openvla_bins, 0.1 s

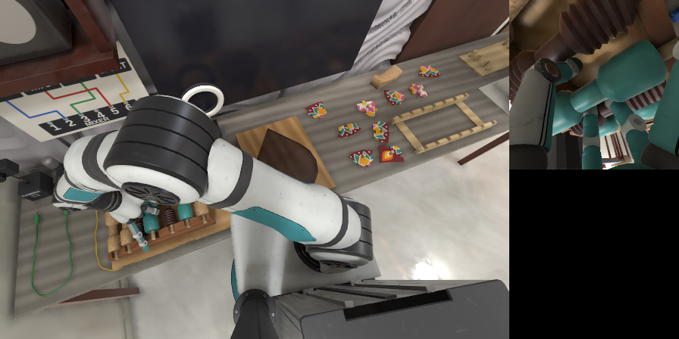R -327 130 739, 31 31 90, 89 -44 -15, 21, tips 0 -35 152, 112 -37 129, 9 3 148, -9 3 149, -113 -37 129. Base. Camera 844, 0 -44 -90

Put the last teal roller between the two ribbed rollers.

128 128 128 128 128 128 12 128 139 124 128 128 128 128 127 128 128 127 128 128 128 128 128 128 128
